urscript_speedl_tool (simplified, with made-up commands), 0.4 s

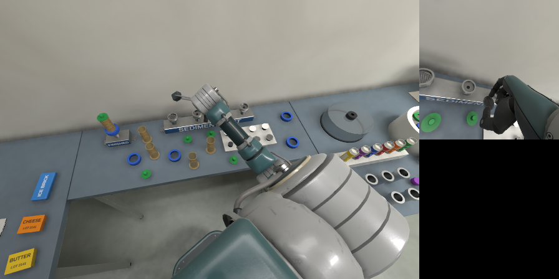R -6 590 496, -1 100 0, 21 0 98, 15, tips 18 25 107, 18 67 108, 6 43 68, -10 42 60, -21 40 54. Base. Head -38 58. Camera 709, 0 85 53, 100 0 0

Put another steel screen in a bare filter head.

speedl(in_tool([0.125, 0.065, 0.015, -0.01, -0.01, -0.10]), a=5)
rq_move(224)
set_thumb([0.000, 0.000, 0.000])
set_index([-0.002, -0.002, -0.001])
set_middle([0.000, 0.000, -0.003])
set_ring([0.000, 0.000, 0.000])
set_little([0.000, 0.000, 0.000])
set_base([0.000, 0.000, 0.000])
set_head([0.00, 0.00])
